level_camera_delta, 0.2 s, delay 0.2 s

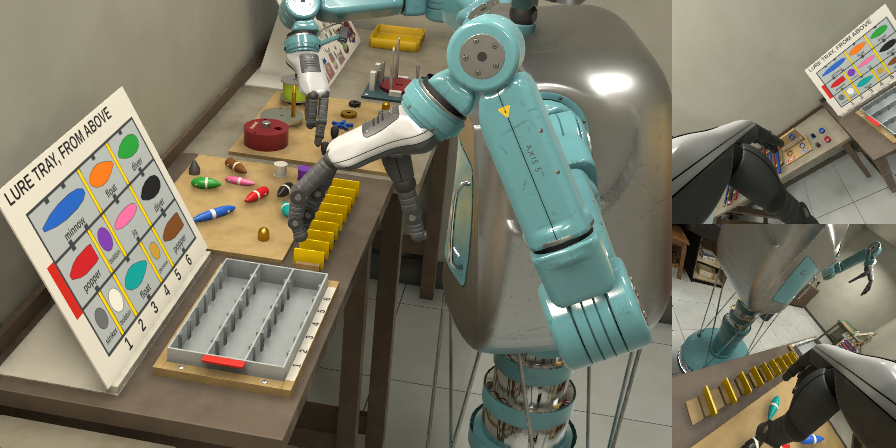R -1 755 1862, 1 100 -2, 19 -2 -98, 45, tips 16 6 125, 15 88 126, 6 44 75. L 50 511 1007, 0 100 0, 100 0 -1, 96, tips 15 12 123, 21 -106 124, 4 -106 125. Base. Camera 900, 2 45 89, 100 -5 0

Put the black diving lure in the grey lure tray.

R467535507500536501500t500500500i500500500m500500500 L500500500 B500500500
